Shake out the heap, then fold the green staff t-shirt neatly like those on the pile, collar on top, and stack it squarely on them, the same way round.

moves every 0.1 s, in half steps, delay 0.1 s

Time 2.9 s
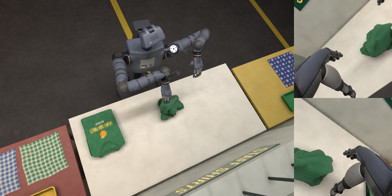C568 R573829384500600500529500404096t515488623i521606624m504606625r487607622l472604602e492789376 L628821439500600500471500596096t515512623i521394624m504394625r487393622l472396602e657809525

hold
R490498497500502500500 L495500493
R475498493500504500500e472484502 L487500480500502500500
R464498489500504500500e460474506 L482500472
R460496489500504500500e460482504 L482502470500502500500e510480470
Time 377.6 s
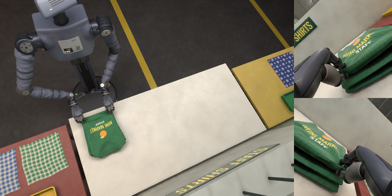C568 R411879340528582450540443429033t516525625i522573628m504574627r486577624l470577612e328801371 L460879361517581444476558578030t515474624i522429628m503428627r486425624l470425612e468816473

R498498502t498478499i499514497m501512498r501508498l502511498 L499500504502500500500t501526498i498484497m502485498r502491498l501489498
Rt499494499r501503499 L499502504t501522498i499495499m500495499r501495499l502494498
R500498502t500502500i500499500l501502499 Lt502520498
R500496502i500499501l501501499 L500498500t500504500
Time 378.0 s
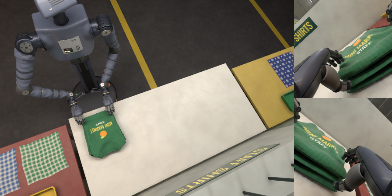C568 R411879341528582450540443429065t514506624i521586625m504586625r487586622l472588610e327801371 L459879361517582445476557578072t516501623i521414625m504414625r488415622l472413609e468816474

R500496502 L498496502t499493501
R498496502l500501500 Lt498490502m500501501
L498496502
R498498502 L498496502t500496501
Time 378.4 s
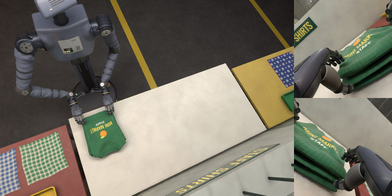C568 R411878341528582450540443429063t515508624i521586626m504586625r488586622l472589609e327801371 L459878362517582445476558578064t515494624i521414625m504414625r488414622l472412609e467815475

R499496506l500499500 L497496505502500502500
R493492519505500503500 L491492519504500501500t500499500
R486486532507500505500 L484486532506500501500
R486480530507500505500 L488480530508500503500
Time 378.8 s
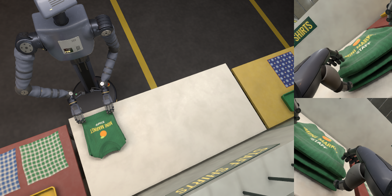C568 R410877344527584452541445427063t515508624i521586626m504586625r488586622l472588609e324800371 L458877365517583447475555580062t515492624i521414625m504415626r488414622l472412609e466815480

R491476519509500505500 L493476519511500505500
R493472507511500507500 L497472510513500504500
R496466501513500506500e483476478 L503466504515500504500
R497462496513502508500 L504462501515500504500
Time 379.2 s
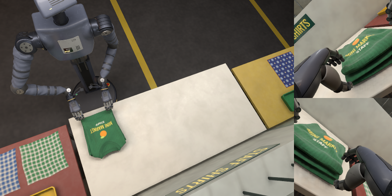C568 R407871348523588458543452424063t515508624i521586626m504586625r488586622l472588609e319796369 L456871369514588455474547584062t515492624i521414625m504415626r488414622l472412609e465813484

R498460498513500508500 L504460501515500504500
R498460500513500506500 L504460501513500504500
R496460499511500507500 L504460501513500504500
R497460496511500507500 L504460497513500504500
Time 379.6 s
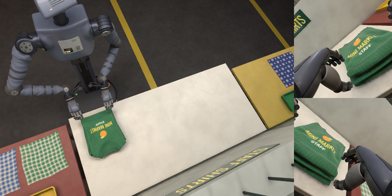C568 R407862348518593467545463419063t515508624i521586626m504586625r488586622l472588609e316791365 L457863370511593464472538588062t515492624i521414625m504415626r488414622l472412609e472812484

R499460492511500507500 L505462495511500505500
R499462490509500505500e493474479 L507462495510500503500
R501462492509500505500 L507462495510500503500
R501462492509500507500 L507460493510500503500
